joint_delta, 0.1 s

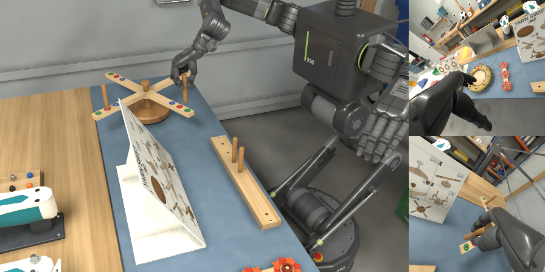R joints 116 44 -107 116 67 -86 99, 491 -195 242, 0 1 -100, 90 -44 -1, 7, tips 15 36 124, 23 56 125, 6 60 125, -10 43 55, -22 42 51. L joints 102 92 -59 115 83 -97 37, 362 464 384, 0 0 -100, -96 -29 0, 96, tips 15 12 123, 21 -106 124, 4 -106 125, -13 -107 122, -28 -104 102. Torso joints 261. Base. Camera 990 866 852, -39 -72 -58, -88 48 0

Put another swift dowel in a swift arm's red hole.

R497564493457485541405493t501511497i499495498m500494497r500500500l501500500 L499501499500499502500500 T501 B500500500
